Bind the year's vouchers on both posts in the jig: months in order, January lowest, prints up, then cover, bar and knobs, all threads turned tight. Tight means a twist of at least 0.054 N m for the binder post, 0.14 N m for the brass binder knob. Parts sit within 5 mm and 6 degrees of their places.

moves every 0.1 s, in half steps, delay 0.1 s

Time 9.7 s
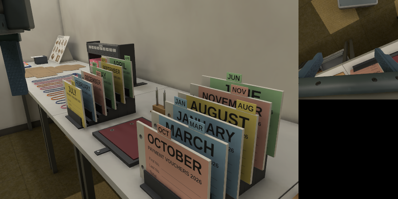C518 R456522317500600500476500597110e384413325

hold
B505500506
B517500520
B532501540
R505502505 B543502554
B547503558
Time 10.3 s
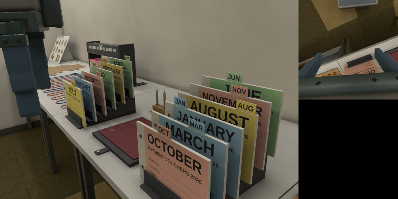C518 R465522328500600500469500595110e390413328

B542502550
B531501536
B515500516
R497498495 B508500504
B515500499
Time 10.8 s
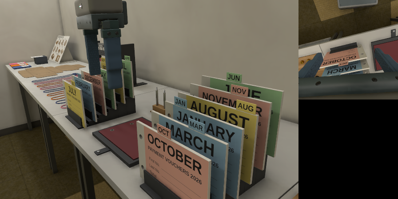C518 R479522349500600500456500590110e407413340

B531500501
B545500503
B554501505
B559501506
B560501506
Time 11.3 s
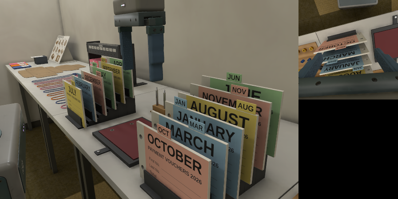C518 R497521359500600500455500589110e423413348

B559500504
B553500504
B544500504
B531500504
B518500502
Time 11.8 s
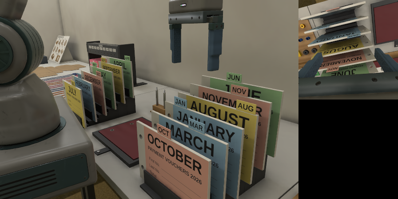C518 R523522374500600500454500589110e449413363

hold
hold
hold
hold
hold
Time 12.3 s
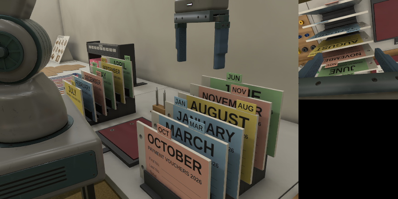C518 R524521375500600500453500589110e453413365

hold
hold
R501500504500496500500
R506502513498486500500
R511502526498472502500
R517504541496458501500
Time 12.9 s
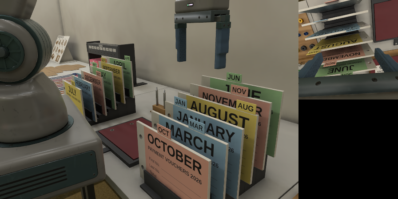C518 R525522376500600499449501586110e453413365

R521506555496442501500
R522508572495428503500
R522510590495416503500
R520512604495406503500
R514514617495398503500
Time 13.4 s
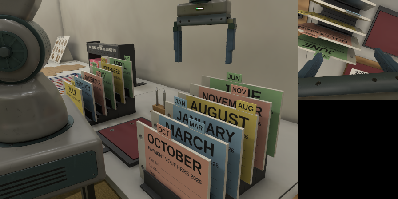C518 R530523393499600495410501544110e463416370

R507516628497392506500
R495518637499390506500
R485518641499388506500
R475516642501388506500
R467516639503392506500
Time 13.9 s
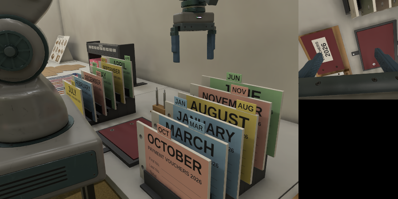C518 R531528428501600491416496447110e476423382

R460514630505398507500
R455512621505406505500e523530550
R451510608506416503500
R451510594506426503500
R459508577505438505500
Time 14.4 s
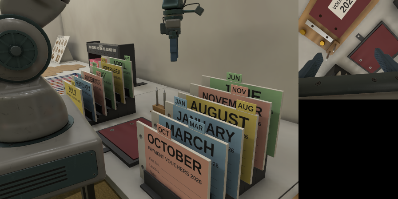C518 R519531462502600496493496400110e484431395

R466504560506452503500
R474502543506466503500
R483500524504480501500
R493500509502492500500
R498500502
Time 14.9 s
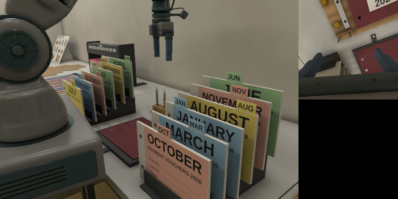C518 R511533477500600500533500406110e487436401

hold
hold
hold
R500510498500500500495
R503524496500500500467
R503548496
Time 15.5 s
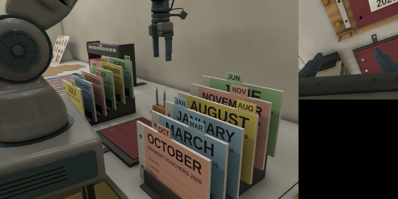C518 R511533477500600500534500406105e487436402

R503566494500500500472
R503576494
R505580493498500500475
R505578493
R503572494
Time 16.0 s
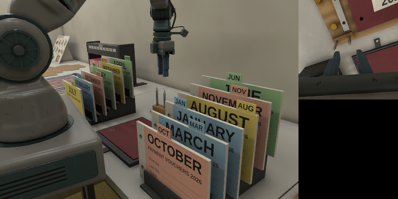C518 R512551476500600499534499406024e492443406

R501558496
R500546498
R500540498
R500534500
R500524500
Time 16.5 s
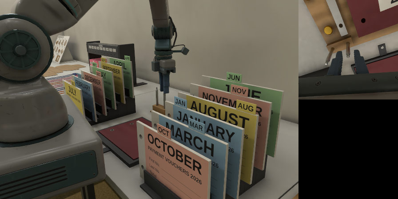C518 R512566475500600499534499406024e496450411

R502512500
hold
R500502500
R500500500500500500476
hold
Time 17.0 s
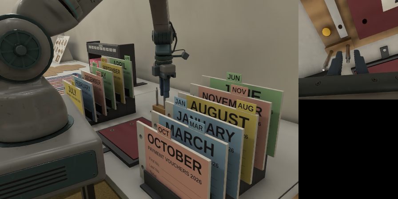C518 R512570475500600499534499406024e497452412

hold
hold
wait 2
R500492500500496498500
R500482500500490498500
R498466498502480500500
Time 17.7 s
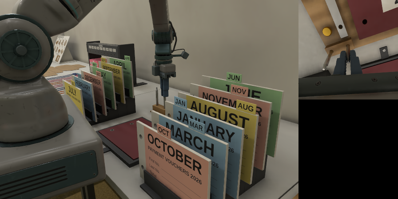C518 R512569475501600499536499407008e496452412

R495456493502472500500
R482454481500466500500
R464462465500464500500
R450474449500464500500
R438486437498464502500
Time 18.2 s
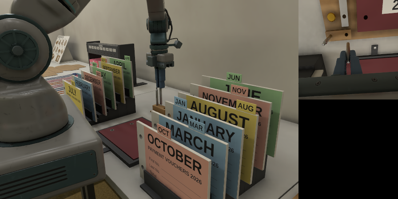C518 R507559469501600500561500421008e495444405

R426494437498464502500e468458469
R422498439500464500500
R419502442500464500500
R419504444498464502500
R418506448498464502500
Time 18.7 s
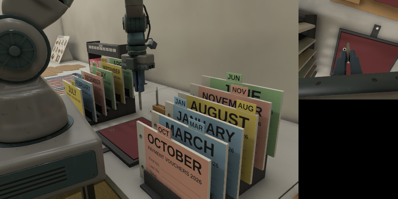C518 R486558453501600500584499446008e486433396

R420508449500464502500
R430512454500464500500
R441518462500464500500
R454524469500466502500
R467526477500470502500
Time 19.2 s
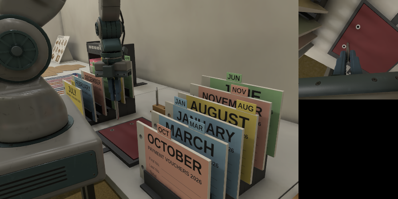C518 R468561440501600500597499478008e479428395

R480522485500478500500
R487514490500484500500
R495506495
hold
hold
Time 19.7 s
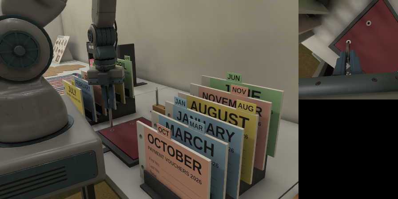C518 R463566437500600500600500493008e478429398

R500500500
R500502500
R502508500
R502510500
R502510498
R500510498500500498500
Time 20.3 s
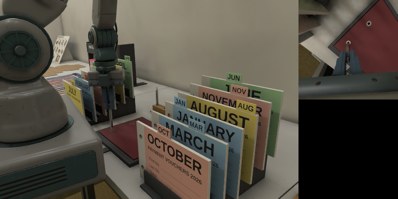C518 R464567437500600500600500493008e479430400

hold
R500504500500508500500
R500500500500546500500
R500500498500586500500
R500500498500606500500
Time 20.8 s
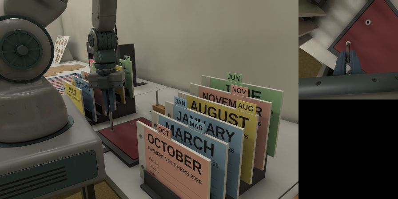C518 R464568437500600500598500479008e477430402

R500500498500610500500
R500500500500608500500e457492516
R500500500500608500500
R500500500500608500500
R500500500500610500500
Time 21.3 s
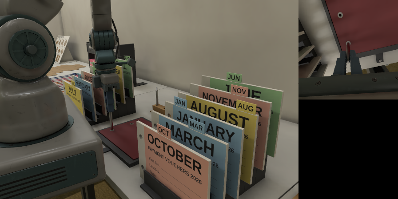C518 R464568437500600500534500406008e467428406

R498500500500610500500
R498500500500608500500
R498500500500608500500
R500500500500608500500
R500500500500608500500
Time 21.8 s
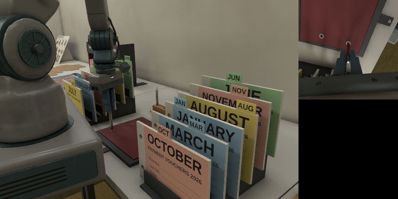C518 R464569437500600500437500423008e458427408

R500500502500610500500
R500500502500610500500
R500500502500608498500
R500500500500608498500
R500500500500608500500
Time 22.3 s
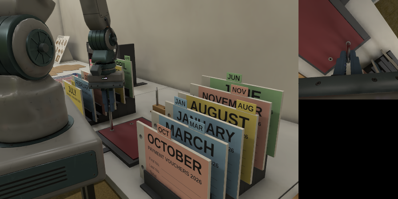C518 R463569437500600500401501515008e451427411

R500500500502608500500
R502500500500608498500e464504513
R502500500500608498500
R500500500500608498500
R502500500502610498500
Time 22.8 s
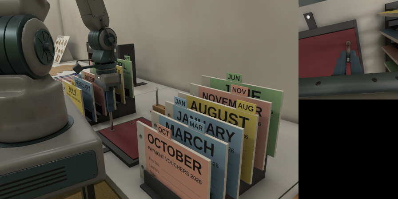C518 R464569437500600500461500592008e443428414

R502500500502610498500
R502500500500608498500e459510517
R500500500500608498500
R500500498502608498500
R502500498502608498500e458516514
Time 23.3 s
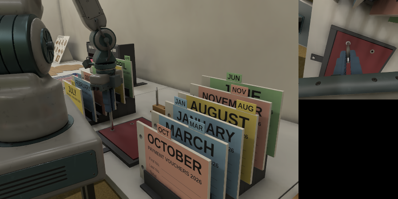C518 R464569437501600500559500581008e434430417

R502500498500610500500
R500500500500610500500
R500500498500608498500
R500500498500600498500
R500500498500564498500
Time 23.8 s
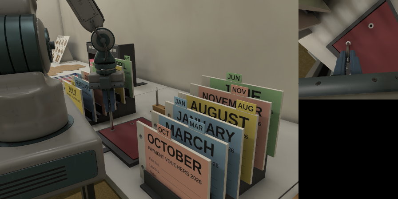C518 R464569437501600500600499491008e422434421

R500500500
hold
R500500500500500500500
hold
hold
R500500500502500500510
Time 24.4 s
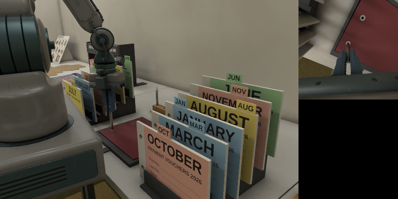C518 R464569437501600500593499463008e419435422

R500500500500500500509
R500500498500492500500
R500500498500454500500
R500500498500414500500e528488490
R500500500500394500500
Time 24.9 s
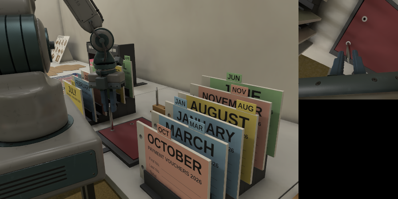C518 R464569437501600500597499477017e422434422

R498500500500390500500
R500498500500390500500
R502500498498392500500
R500500500498392500500
R500500500500390500500
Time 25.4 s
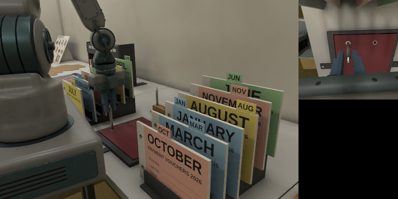C518 R464569437501600500571499570017e432430418

R500498500500390502500
R500500498500392502500
R500500500500392500500
R500500500500390500500
R500500500498390500500
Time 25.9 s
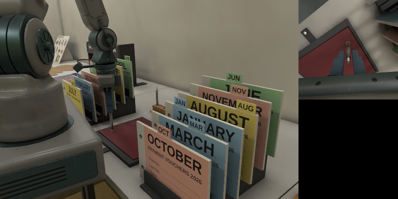C518 R464569437500600500476500597017e442428414

R500500500498392500500
R500500500500392500500
R500498500500392500500
R500498500500392500500
R500500500500392500500
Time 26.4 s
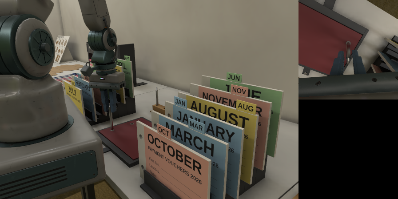C518 R464569437501600500404501530017e450427412

R500500498500392500500
R500500498500392500500e521500493
R500500500498390500500
R500500500498390500500
R500500500500392500500
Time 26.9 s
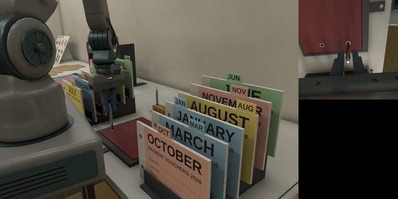C518 R464569437501600500426500433017e457427409

R500500498500392500500
R500500500500392500500
R500500500500392500500
R500500500500392500500
R500500500500392500500
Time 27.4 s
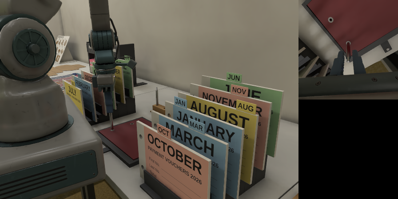C518 R464569437501600500519500402017e465428407

R500500500500390500500e532508486
R502500500500390500500
R500500498498392500500
R500500500500400500500
R500500500500436500500
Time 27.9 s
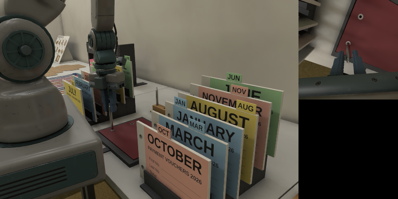C518 R464569437501600500594499465017e475430403

hold
hold
R500500500500502502483
hold
R500500500500500500500
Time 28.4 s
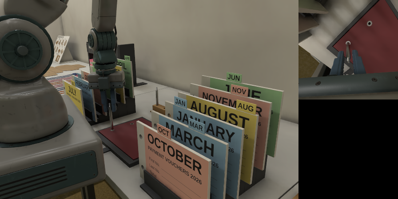C518 R464569437500600500600500493009e478431402

hold
R500500500500508500500
R500500500500546500500
R500500500500586500500
R500500500500606500500
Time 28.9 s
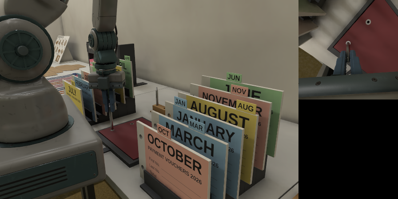C518 R464569437500600500598500479008e477431402

R500500500500610500500e455488516
R500500500500610498500
R500500500500608498500
R500500500500608500500
R500500500500608500500
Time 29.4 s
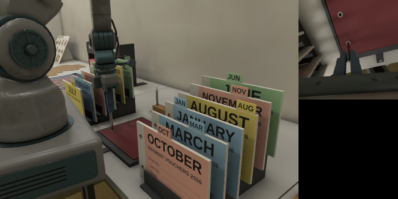C518 R464569437500600500533500406008e466428406

R500500500500608500500
R500500500500610500500
R500500500500610500500
R500500500500608500500
R500500500500608500500
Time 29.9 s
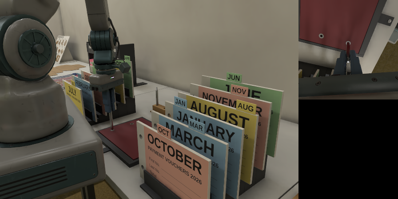C518 R464569437500600500436500423008e459427409

R500500500500608500500
R500500498500608500500
R500500498500610500500
R500500500500610500500
R500500500500608500500
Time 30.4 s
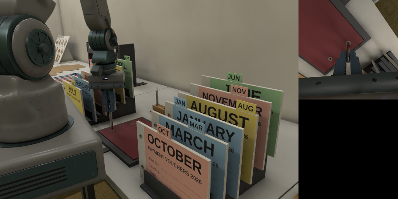C518 R464569437500600500401500515008e452427411

R500500500500608500500
R500500500500608500500e464502513
R500500500500608500500
R500500500500608498500
R500500500500608498500
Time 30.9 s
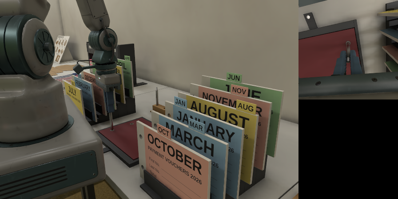C518 R464569437500600500461500592008e443428414

R500500500500610500500
R500500500500610500500
R500500500500608498500
R500500498500608498500
R500500498500608500500
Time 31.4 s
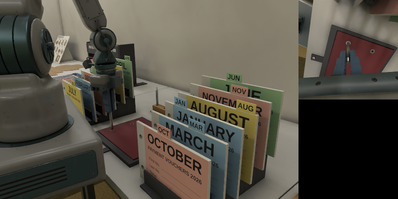C518 R464569437500600500559500581008e434430417

R502500500500610500500
R500500500500610498500e451518516
R500500500500608498500
R500498498500600500500
R502498498500564500500
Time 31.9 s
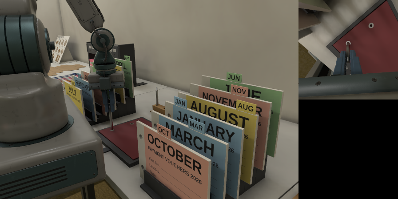C518 R464569437500600500600500491008e423434421

hold
hold
R500500500500500500500
hold
hold
R500498500500500500510
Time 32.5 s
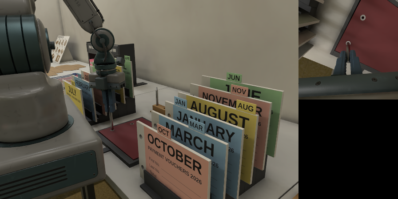C518 R464569437500600500593500463008e420435422

R500498500500500500509
hold
hold
R500500500500492500500
R500500498500454500500
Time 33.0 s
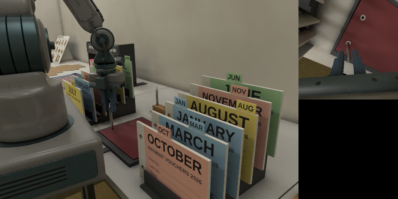C518 R464569437500600500593500464017e420435422

R500500498500414500500e528486490
R500500500500394500500
R500500500500390500500
R500500500500390500500
R500500498500390500500
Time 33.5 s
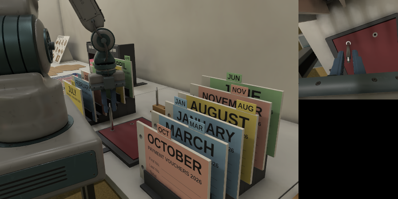C518 R464569437501600500589500545017e427432419

R500498500500390500500
R500500500500392500500
R500500500500392500500
R500500500498392500500
R500498500498392500500
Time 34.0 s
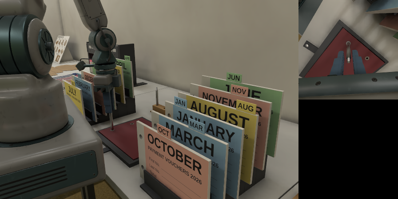C518 R464569437501600500507500600017e439428416

R500500500500390500500
R500500498500390502500
R500500498500392502500
R500500500500392500500
R500500500500392500500
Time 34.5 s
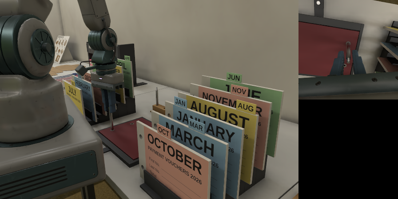C518 R464569437500600500418500557017e448427413

R500500500500392500500e517500494
R500500500500392500500
R500498500500390500500
R502498500500390500500
R500500500500392500500
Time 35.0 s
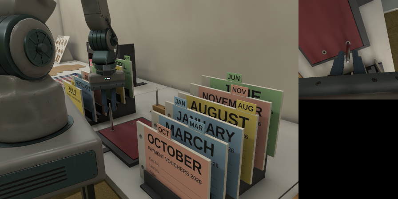C518 R464569437500600500409500459017e454427410

R498500500500392498500
R500500500500392498500
R500500498500392500500
R502500500500392500500
R502500500500392500500
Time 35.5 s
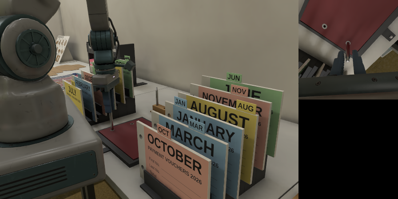C518 R464569437500600500488500401017e461427408

R500500500498390500500
R500500500498390500500
R500500500500392500500
R500500500500392500500
R500500498500392500500e534508487
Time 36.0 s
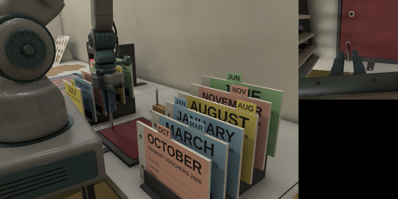C518 R464569437501600500579499439017e471429404

R500500500500400502500
R500500500500436502500
hold
hold
R498500500500502500483
